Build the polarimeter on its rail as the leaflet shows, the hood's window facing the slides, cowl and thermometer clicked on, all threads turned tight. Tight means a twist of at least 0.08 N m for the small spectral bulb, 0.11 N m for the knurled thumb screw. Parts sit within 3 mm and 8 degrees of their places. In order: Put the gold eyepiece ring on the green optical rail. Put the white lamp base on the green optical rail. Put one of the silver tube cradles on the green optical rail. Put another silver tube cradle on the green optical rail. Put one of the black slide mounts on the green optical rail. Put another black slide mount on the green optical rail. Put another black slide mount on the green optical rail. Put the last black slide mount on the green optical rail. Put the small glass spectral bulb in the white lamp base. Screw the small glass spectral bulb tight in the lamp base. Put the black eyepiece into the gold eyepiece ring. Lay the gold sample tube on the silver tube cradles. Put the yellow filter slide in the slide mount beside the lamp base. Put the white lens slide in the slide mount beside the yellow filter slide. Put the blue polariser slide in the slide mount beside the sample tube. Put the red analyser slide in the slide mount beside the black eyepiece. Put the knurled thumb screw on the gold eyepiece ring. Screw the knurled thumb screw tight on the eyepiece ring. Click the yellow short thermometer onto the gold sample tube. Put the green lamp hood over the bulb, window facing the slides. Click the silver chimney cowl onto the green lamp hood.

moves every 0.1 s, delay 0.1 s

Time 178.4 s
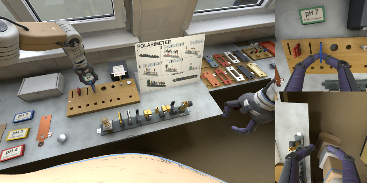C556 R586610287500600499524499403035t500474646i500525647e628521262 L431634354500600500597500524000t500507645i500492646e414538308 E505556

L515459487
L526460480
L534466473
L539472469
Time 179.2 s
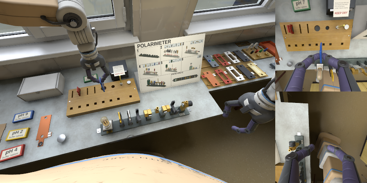C556 R586610287500600499524499403035t500474646i500525647e628520262 L459609334500600501597500524000t500507645i500492646e417519306 E505556

L543485467e530485499
L544488466
L544491466
L545493466
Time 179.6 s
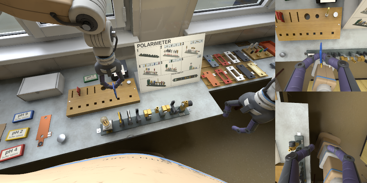C556 R586610287500600499524499403035t500474646i500525647e628520262 L477604321500600500597500524000t500507645i500492646e429515306 E505556

L545496466e541493494
L542501467e542494492
L534513473
L526524479
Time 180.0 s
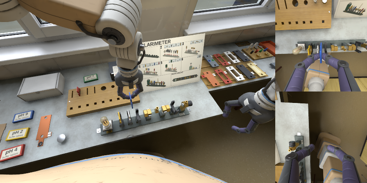C556 R586610287500600499524499403035t500474646i500525647e627520263 L496608307500600500597500524000t500507645i500492646e445514304 E505556

L513527489
L504523495
L500517498
L499511499
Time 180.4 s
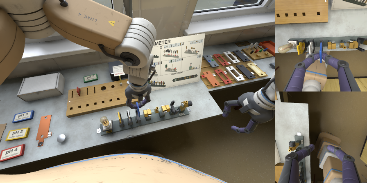C556 R586610287500600499524499403035t500474646i500525647e627520263 L499616305500600500597500524000t500507645i500492646e451521304 E505556

L499505499e500509502
hold
L498499499
hold
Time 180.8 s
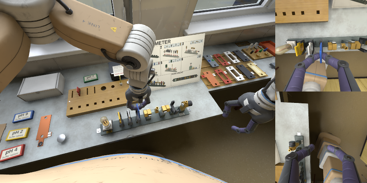C556 R586610287500600499524499403035t500474646i500525647e627520263 L499618305500600500597500524000t500507645i500492646e451524305 E505556

hold
hold
hold
L498499500
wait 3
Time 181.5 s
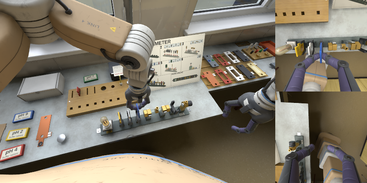C556 R586610287500600499524499403035t500474646i500525647e627520263 L499618305500600500597500524000t500507645i500492646e450524305 E505556

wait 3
L500500499500500502500
L502502499499500504500
L502504499
L500506499
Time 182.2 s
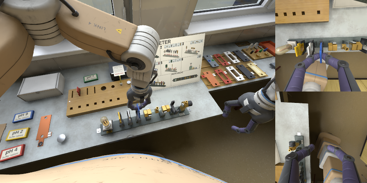C556 R586610287500600499524499403035t500474646i500525647e627520263 L499620306496600499597504524000t500507645i500492646e454524304 E505556

L498508499
L498510499500500500500
L498511499
L499512498
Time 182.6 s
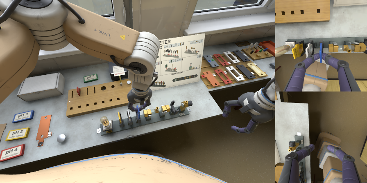C556 R586610287500600499524499403035t500474646i500525647e627520263 L499624306496600499597504524000t500507645i500492646e455528304 E505556

L499512498
L499510499
L498506499t500489495i500520490
hold
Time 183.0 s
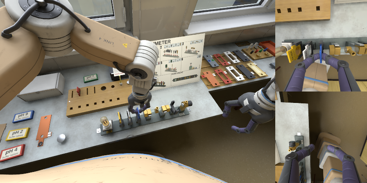C556 R586610287500600499524499403035t500474646i500525647e627520263 L499629305496600499597504524000t500508645i500492646e455531304 E505556

L499499499
hold
Lt500491496i500515493
L499498499t500497499i500505498
Lt500501500i500499500
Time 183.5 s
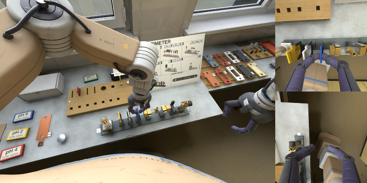C556 R586610287500600499524499403035t500474646i500525647e627520263 L499629305496600499597504524001t500508646i500491647e455531304 E505556

Lt500503500i500497500
L499497499t500505500i500495500
L499493499t500506500i500495500
L498487499
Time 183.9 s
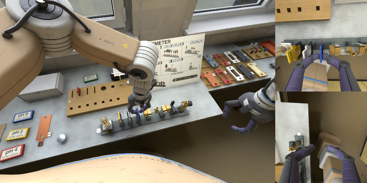C556 R586610287500600499524499403035t500474646i500525647e627520263 L499627306496600499597504524010t500513646i500487647e455530304 E505556

L494478499500499500500t500502500
L487471499500497500500
L471473499500497500500
L454481499500497500500
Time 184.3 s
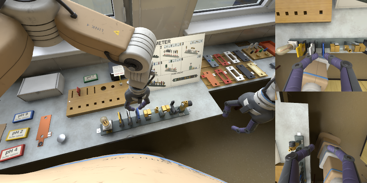C556 R585610287500600499524499403035t500474646i500525647e627520263 L491617306497600499596503527014t500515646i500485647e448523306 E505556

L445487500500497500500
L442491500500497500500
L442492500500498500500
L442492499499498500500e445491494
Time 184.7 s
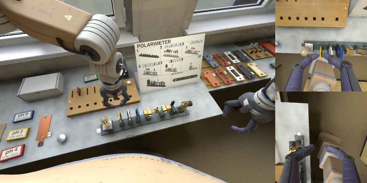C556 R586610287500600499524499403035t500474646i500525647e628520262 L471613306498600500595502530014t500515646i500485647e425519307 E505556

L443492499499497501500
L442492500500497501500
L442492500500497500500
L442492500
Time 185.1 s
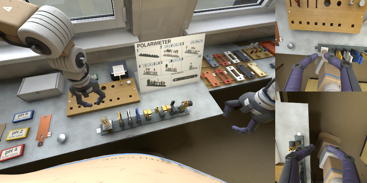C556 R586610287500600499524499403035t500474646i500525647e628520262 L444610307498600499594502535014t500515646i500485647e401516301 E505556

L442493500500498500500
L442495500500497500500
L443499499500497500500e456506466
L442502499500497501500
